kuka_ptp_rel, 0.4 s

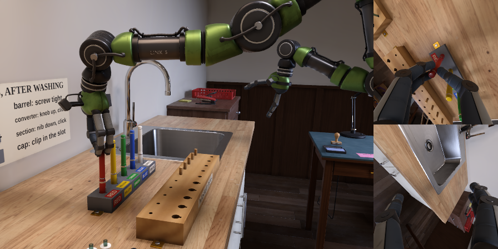R joints 20 -22 137 0 -109 2, 393 -338 201, 67 -27 -70, 64 -26 72, 126, tips 0 -75 146, 12 74 147, -12 74 147. L joints 14 47 41 20 -71 128, 715 366 146, -20 14 -97, 80 -55 -25, 4, tips 0 11 145, 12 -9 147, -12 -11 146. Torso joints 830. Base. Camera 306 1034 365, 27 -94 -20, -96 -28 2

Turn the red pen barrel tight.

R: PTP_REL {A1 0.01, A2 0.10, A3 -0.10, A4 0.00, A5 -0.02, A6 -0.01}
L: PTP_REL {A1 1.39, A2 6.49, A3 -13.11, A4 4.16, A5 -16.81, A6 -47.50}
L: GRIP(0.0)
L: SET_thumb({thumb_x 0.0, thumb_y -3.0, thumb_z -1.1})
L: SET_index({index_x 0.0, index_y 1.8, index_z -1.2})
L: SET_middle({middle_x 0.0, middle_y 3.0, middle_z -0.8})
